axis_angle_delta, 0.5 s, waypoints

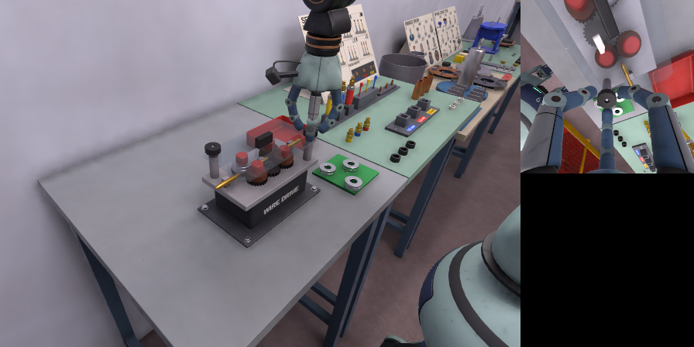R 382 -10 163, 1 0 -100, 55 -84 0, 36, tips 0 -26 147, 22 13 146, -22 13 147. Base. Camera 68 484 467, 54 -60 -59, -73 -68 3

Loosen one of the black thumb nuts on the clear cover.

position: 0.0 0.0 0.0; rotation: 0.00 0.00 -1.00 67.7; gripper: 3.7; thumb: 0.0 0.0 0.0; index: 0.0 0.0 0.0; middle: 0.0 0.0 0.0
base: 0.0 0.0 0.0
